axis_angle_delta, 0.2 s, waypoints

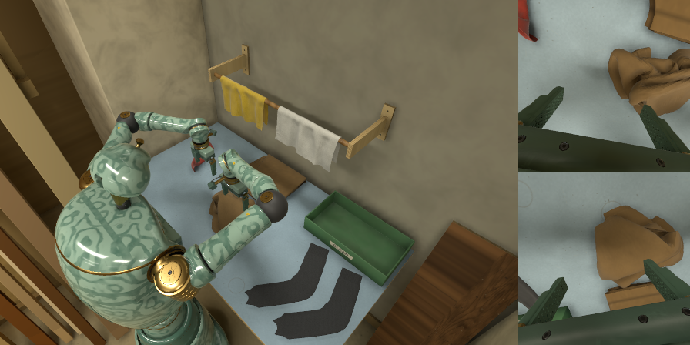R 436 -22 211, 1 0 -100, 1 100 0, 110. L 474 223 209, 0 0 -100, 0 -100 0, 110. Base. Camera -46 -676 1158, 49 52 -70, 71 -70 -2

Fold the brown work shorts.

right position: -0.1 0.0 0.0
left position: 0.0 0.0 0.0
base: 1.3 0.2 0.0
